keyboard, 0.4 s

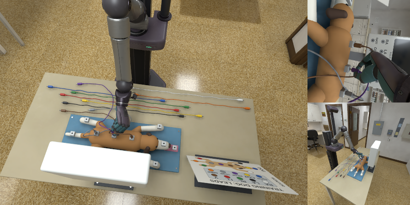R -143 919 282, -61 59 -53, 62 -7 -78, 1, tips 17 35 124, 16 59 126, 7 44 63, -10 43 57, -22 41 51. Base. Camera 1079, 5 90 44, 100 -5 0

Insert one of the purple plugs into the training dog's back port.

> d1 f1 x1 thumb 0 5 -2 index 1 -5 -3 ring 0 0 -1
